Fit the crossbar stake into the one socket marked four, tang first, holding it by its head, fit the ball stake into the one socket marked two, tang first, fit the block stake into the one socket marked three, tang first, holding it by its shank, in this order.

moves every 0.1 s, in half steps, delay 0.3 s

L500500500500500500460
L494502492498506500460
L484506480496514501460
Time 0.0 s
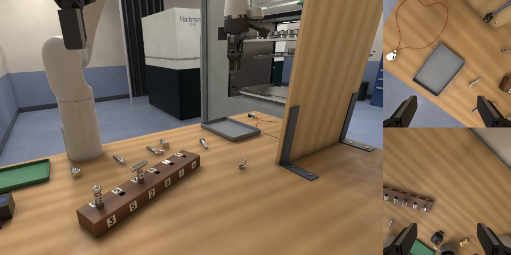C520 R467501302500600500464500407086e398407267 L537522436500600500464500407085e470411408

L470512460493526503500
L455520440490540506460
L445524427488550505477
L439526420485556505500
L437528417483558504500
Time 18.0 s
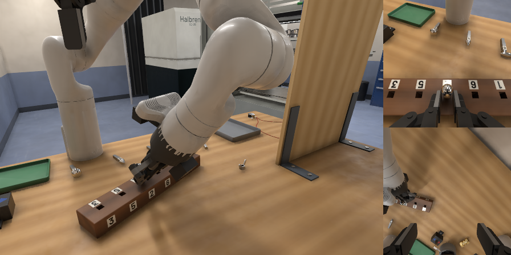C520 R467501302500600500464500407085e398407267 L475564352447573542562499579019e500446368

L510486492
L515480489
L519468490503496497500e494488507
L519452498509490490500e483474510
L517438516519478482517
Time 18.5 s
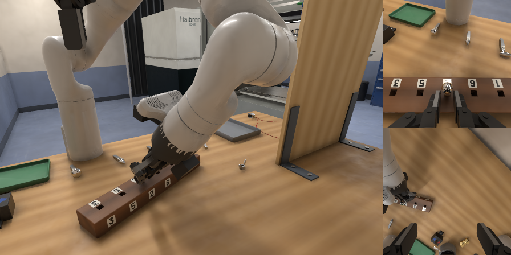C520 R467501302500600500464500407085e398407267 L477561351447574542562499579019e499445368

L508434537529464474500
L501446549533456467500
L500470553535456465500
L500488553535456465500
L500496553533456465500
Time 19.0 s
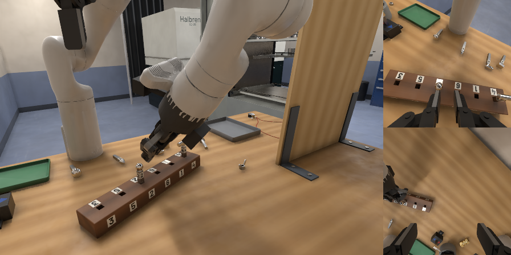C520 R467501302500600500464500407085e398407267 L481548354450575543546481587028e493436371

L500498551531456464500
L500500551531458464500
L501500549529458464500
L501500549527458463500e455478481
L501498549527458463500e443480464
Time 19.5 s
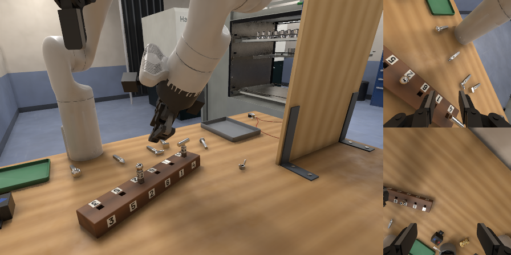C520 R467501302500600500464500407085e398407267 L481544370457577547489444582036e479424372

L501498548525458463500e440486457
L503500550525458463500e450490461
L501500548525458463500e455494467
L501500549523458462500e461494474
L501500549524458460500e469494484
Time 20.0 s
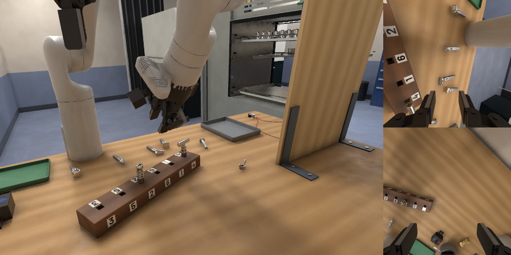C520 R467501302500600500464500407085e398407267 L481544384464578551439439551036e465419364

L501500549522458460500e476494490
L501510549522456460500e479504476
L500530551522454458500e485524449
L500550551522456460500e503540437
L501566546517462463500
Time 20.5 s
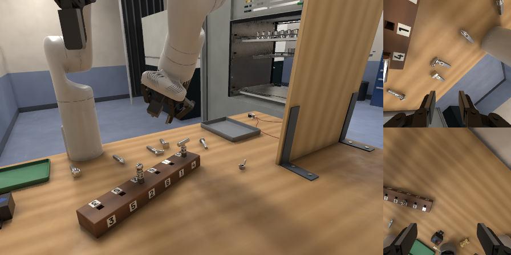C520 R467501302500600500464500407085e398407267 L482544398472579554408462507036e457418359

L502568535513470470500
L501554523509480480500
L501534515505488487500
L499514506
L500504500
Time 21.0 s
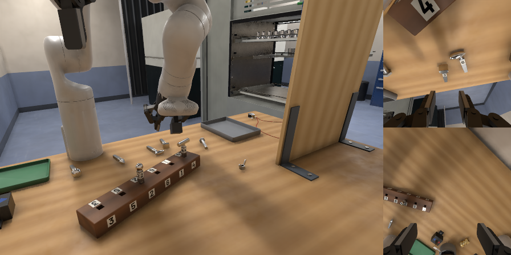C520 R467501302500600500464500407085e398407267 L482560410477579557405496468036e463432344

hold
hold
L497508505
L495518513
L491528522
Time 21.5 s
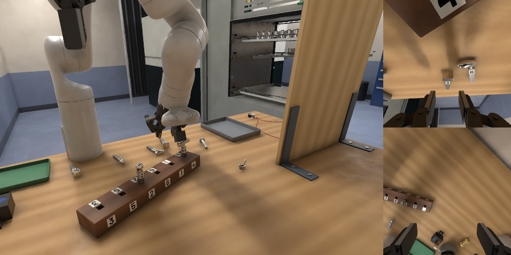C520 R467501302500600500464500407085e398407267 L482563411478579558406500465036e464433342

L490534524
L491530520
L492522515
L496512509
hold
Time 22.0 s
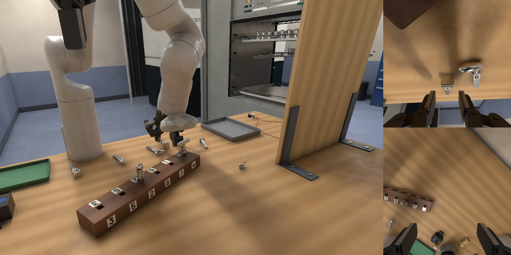C520 R467501302500600500464500407085e398407267 L480569415478579558406500465036e469438341

hold
L500498500500500500464
hold
hold
hold
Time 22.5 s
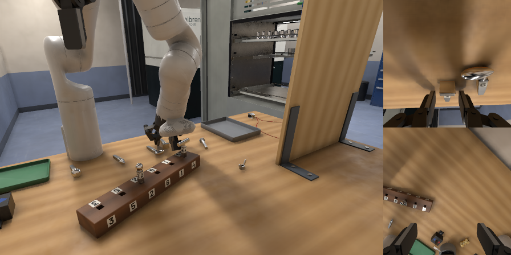C520 R467501302500600500464500407085e398407267 L479572417478579558406500465036e472440341

hold
hold
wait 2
L500494500
L500486500
L499468498500502500500
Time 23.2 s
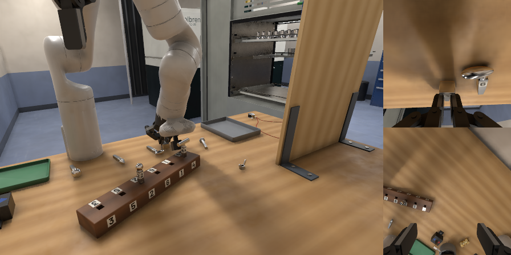C520 R467501302500600500464500407085e398407267 L479572417478579558406500465009e472440341

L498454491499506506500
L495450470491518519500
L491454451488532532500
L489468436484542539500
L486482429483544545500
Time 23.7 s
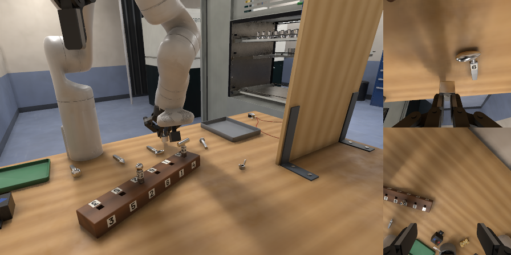C520 R467501302500600500464500407085e398407267 L479562414477579557404493471009e465431346

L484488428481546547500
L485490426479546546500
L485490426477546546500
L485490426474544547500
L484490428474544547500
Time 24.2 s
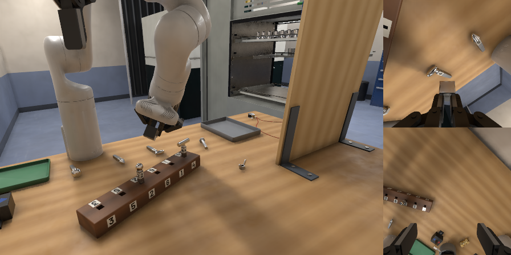C520 R467501302500600500464500407085e398407267 L475556396470577555413454516009e462425351

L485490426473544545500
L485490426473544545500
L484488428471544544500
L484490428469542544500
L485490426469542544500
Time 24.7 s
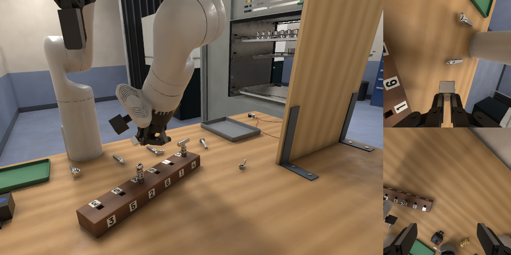C520 R467501302500600500464500407085e398407267 L471553378461575553449435556009e465425354

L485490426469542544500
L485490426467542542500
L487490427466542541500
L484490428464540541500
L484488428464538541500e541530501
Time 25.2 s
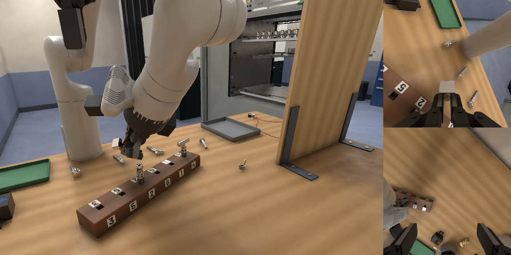C520 R467501302500600500464500407085e398407267 L466550356452572550511448585009e474431354

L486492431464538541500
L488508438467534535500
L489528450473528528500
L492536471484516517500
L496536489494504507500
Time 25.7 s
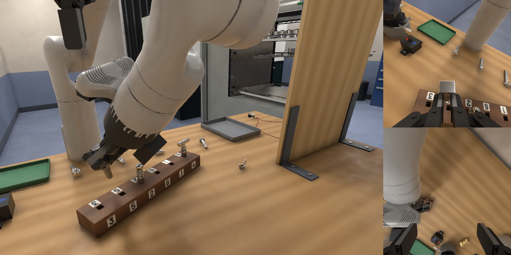C520 R467501302500600500464500407085e398407267 L462548337444568546555489583009e483440352

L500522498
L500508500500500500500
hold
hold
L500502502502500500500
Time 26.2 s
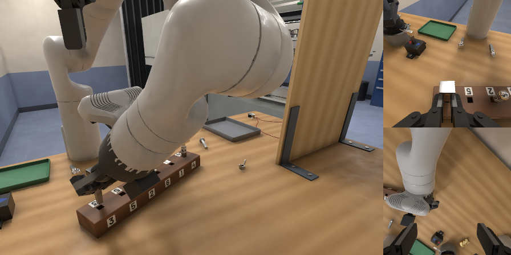C520 R467501302500600500464500407085e398407267 L461555333441567546562500579009e487447349

L498506501
L498508500502498500500
L498506500
L500508500
L500508500
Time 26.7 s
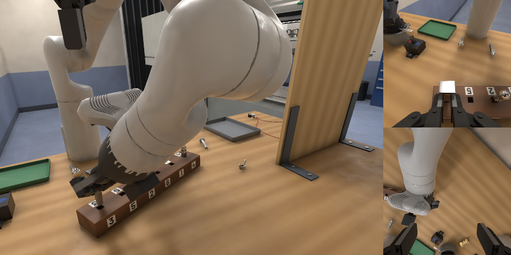C520 R467501302500600500464500407085e398407267 L461556333441566546562499579009e488448348

L500510500
L502508499
L500506500
hold
hold
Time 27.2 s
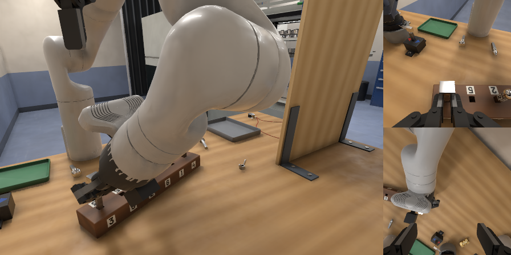C520 R467501302500600500464500407085e398407267 L461558333441566546561499579009e488449347

hold
L500504500
L500512500500500502500
L500518502
L502520500
L500518500
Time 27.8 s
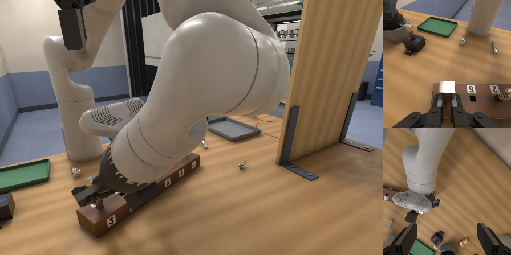C520 R467501302500600500464500407085e398407267 L461560333441566546561500579009e489450347

L500514500
L500508500
hold
hold
L500504500500500500510
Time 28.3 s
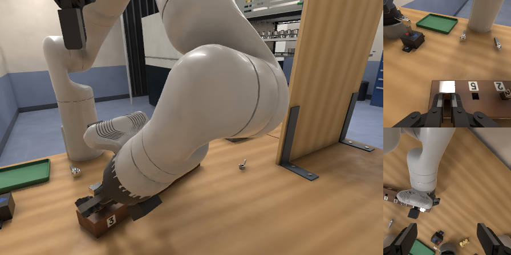C520 R467501302500600500464500407085e398407267 L461564333441566546561500579009e490453346

hold
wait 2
L502498499
L505494495
L513488491
L517482488
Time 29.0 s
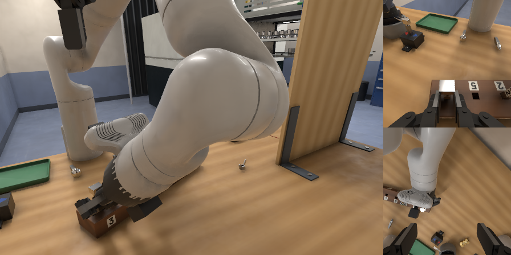C520 R467501302500600500464500407085e398407267 L461564333441566546561500579019e490453346

L522472485500500500540
L527462480500500500540
L528450478500500500540
L523440481502500500540
L518442484502500500540
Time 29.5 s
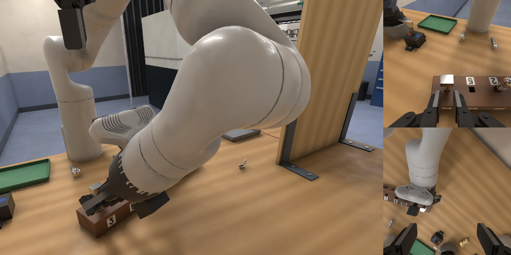C520 R467501302500600500464500407085e398407267 L464560331441566546561500579019e490453346

L513456489500500500527
L507474496
hold
L500498500
hold
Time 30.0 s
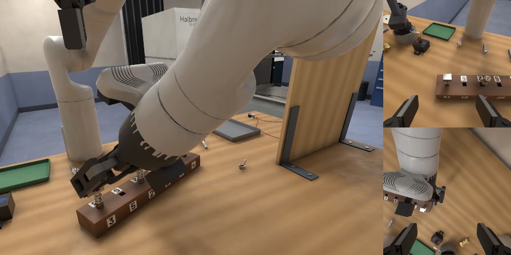C520 R467501302500600500464500407085e398407267 L470545326441566546561500579085e488449347

hold
hold
hold
hold
hold
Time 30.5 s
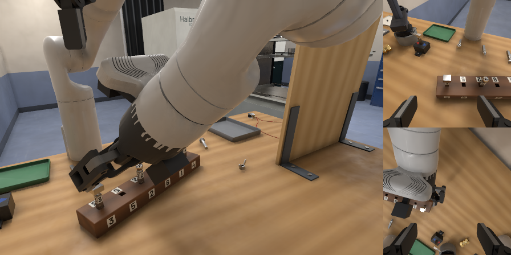C520 R467501302500600500464500407085e398407267 L471544326441566546561500579085e488449347

hold
hold
hold
hold
hold
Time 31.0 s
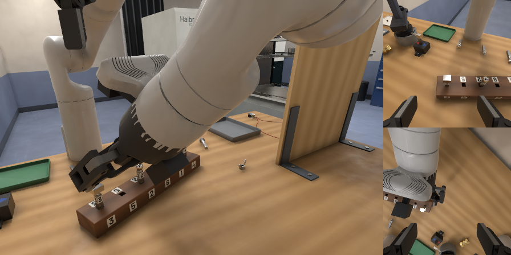C520 R467501302500600500464500407085e398407267 L471544326441566546561500579085e488449347

done
